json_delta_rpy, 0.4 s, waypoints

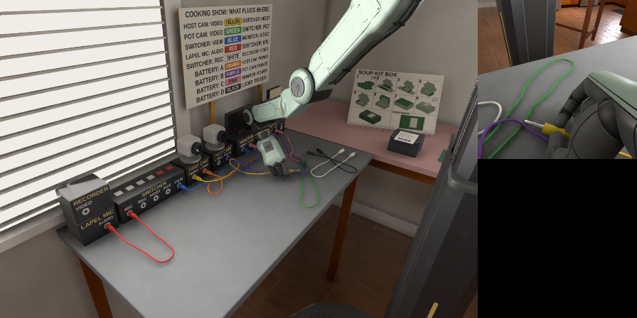R 395 -240 10, -34 -34 -88, -57 82 -10, 0, tips 22 42 128, 24 67 131, 8 53 77, -14 51 69. Base. Camera 24 727 635, 46 -75 -48, -85 -53 1

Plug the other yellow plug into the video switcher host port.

{"arm": {"position": {"x": 8.3, "y": 15.8, "z": 37.8}, "rotation": {"roll": -1.2, "pitch": 0.0, "yaw": -19.6}, "thumb": {"thumb_x": 2.0, "thumb_y": 17.0, "thumb_z": -9.0}, "index": {"index_x": 3.0, "index_y": -16.0, "index_z": -10.0}, "middle": {"middle_x": 0.0, "middle_y": 0.7, "middle_z": -1.2}, "ring": {"ring_x": 0.0, "ring_y": 0.3, "ring_z": -1.1}}, "base": {"forward": -0.1, "left": 0.0, "turn_left": 0.0}}
